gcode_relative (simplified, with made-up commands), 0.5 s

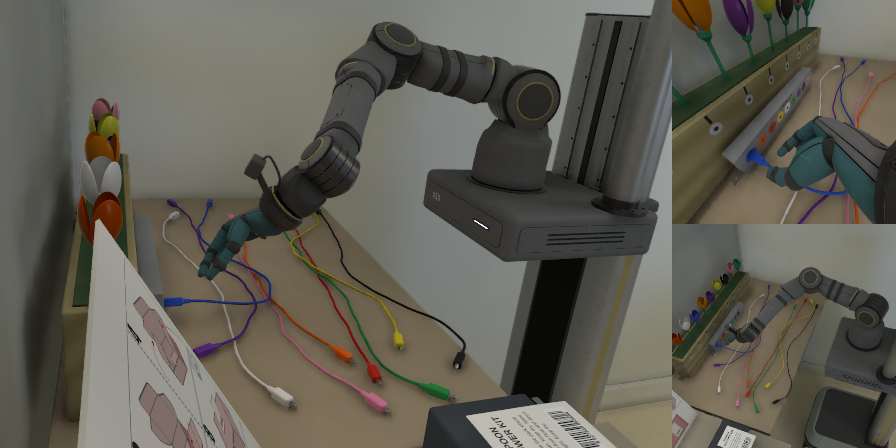R 632 164 73, 63 35 -69, 17 -94 -31, 9, tips 12 25 104, 13 56 106, 5 37 56. Base. Camera 740 907 413, -34 -88 -33, -94 33 10

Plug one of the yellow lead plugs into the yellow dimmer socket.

G91 G1 X-79.4 Y20.8 Z2.2 A-3.6 B-4.9 C17.7 S9.7
M100 (middle) 0.0 -0.5 1.2
